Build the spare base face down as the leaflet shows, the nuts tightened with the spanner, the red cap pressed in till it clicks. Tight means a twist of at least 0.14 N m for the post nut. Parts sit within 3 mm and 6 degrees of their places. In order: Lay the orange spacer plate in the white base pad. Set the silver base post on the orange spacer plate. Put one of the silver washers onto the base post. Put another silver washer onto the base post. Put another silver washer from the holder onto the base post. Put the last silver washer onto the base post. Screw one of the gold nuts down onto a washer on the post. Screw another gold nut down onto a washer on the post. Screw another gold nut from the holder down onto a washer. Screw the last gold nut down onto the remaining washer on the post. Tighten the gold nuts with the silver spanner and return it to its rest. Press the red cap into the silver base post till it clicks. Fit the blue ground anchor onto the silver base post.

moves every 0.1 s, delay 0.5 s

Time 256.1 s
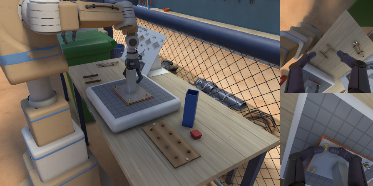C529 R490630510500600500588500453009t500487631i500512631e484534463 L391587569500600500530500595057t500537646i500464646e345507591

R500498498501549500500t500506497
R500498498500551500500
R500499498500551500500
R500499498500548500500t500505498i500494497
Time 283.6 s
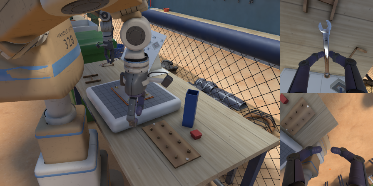C529 R499585367499600500477500403021t500481630i500519631e483497320 L447628585502600500431501573008t500513645i500488646e402528575

L512491453500484500500
L513492452500483500500e539505497
L513494454499484500500e542504494
L512495453499484500500e548503489
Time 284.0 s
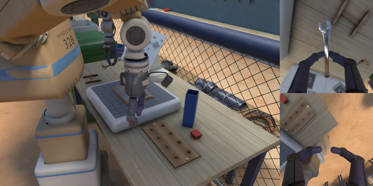C529 R499585367500600500477500403021t500481630i500519631e483497320 L453624565502600500416501554008t500513645i500488646e405528575

L512498452500483500500e555497485
L512499455500484500500e557491479
L510500462500486501500e549492478
L507500470499489501500e537493479
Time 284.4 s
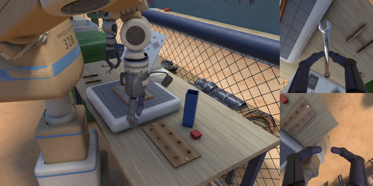C529 R499585367500600500477500403021t500481630i500519631e483497320 L460620543502600501405502530008t500513645i500489646e422531574

L503499484499494500500
hold
hold
hold
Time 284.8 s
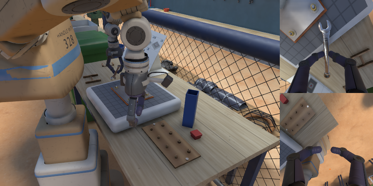C529 R499585367500600500477500403021t500481630i500519631e483497320 L465620525502600502401501510008t500513645i500488646e441529569

hold
hold
L500500500
L500500501
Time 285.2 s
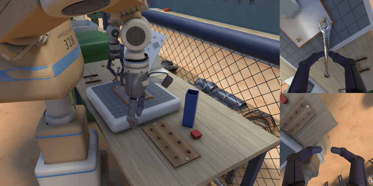C529 R499585367500600500477500403021t500481630i500519631e483497320 L467621520501600502400501502008t500513645i500488646e451528563

hold
hold
hold
hold
hold
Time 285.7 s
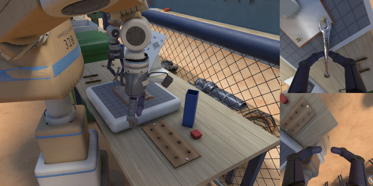C529 R499585367499600500477500403021t500481630i500519631e483497320 L467621520501600501400501502008t500513645i500488646e450528563

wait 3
L498505500
L498512500501500499500
L498514500
L498512500
L498506500
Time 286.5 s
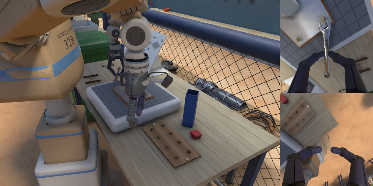C529 R499585367500600500477500403021t500481630i500519631e483497320 L467621520501600501400501502008t500513645i500488646e450528563

hold
L499499500
hold
hold
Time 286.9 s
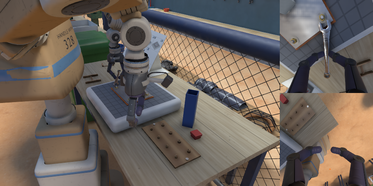C529 R499585367500600500477500403021t500481630i500519631e483497320 L467626520502600502400501502008t500513645i500488646e451531563

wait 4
L500498498499500500500
L500498496499499501500
L500498496
L501498498500500500500
L503499499499502499500
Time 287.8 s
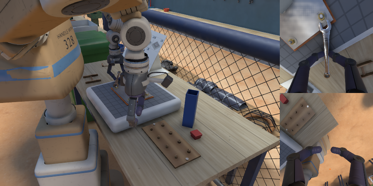C529 R499585367500600500477500403021t500481630i500519631e483497320 L467628520502600502400502502008t500513645i500488646e451532563

L504499499499504499500
L505498499500507500500
L506498499500509500500
L507499498500510500500
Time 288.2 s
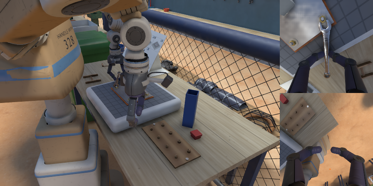C529 R499585367500600500477500403021t500481630i500519631e483497320 L467627519501600501400501501008t500513645i500488646e451532562

L506499498500510500500
L505498498500508500500
L503498498500506499500
L502499499500504499500
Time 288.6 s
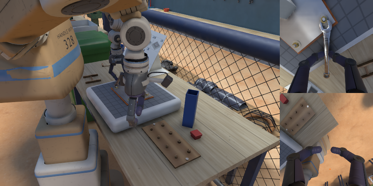C529 R499585367500600500477500403021t500481630i500519631e483497320 L470627519501600500401501511008t500513645i500489646e452532562

L500499499500502500500
L499498498
L499498498500501500500
L499499497
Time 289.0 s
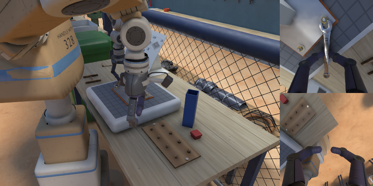C529 R499585367500600500477500403021t500481630i500519631e483497320 L472627518502600500403501524008t500513645i500489646e453532561

L498499497
hold
hold
hold
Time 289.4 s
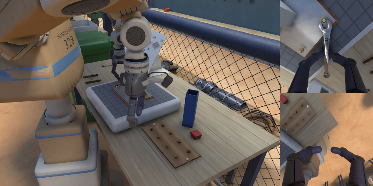C529 R499585367500600500477500403021t500481630i500519631e483497320 L473627517501600500403501526008t500513645i500489646e454532560

hold
L499499499
L499499498
L499499497501500500500
L499499496
L500498496500502500500
